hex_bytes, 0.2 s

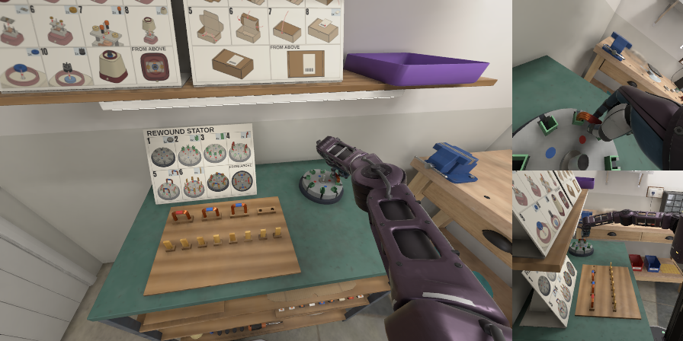R 345 483 553, 1 99 17, 100 -2 7, 2, tips 12 29 104, 13 49 106, 6 37 59, -8 34 52, -18 33 47. Base. Head -7 39. Camera 1418, 0 64 77, 100 0 0

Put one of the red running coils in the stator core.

800800800800800800EEE7FF7C18007FF8388028007F37F18018007F3800800800800800800800800
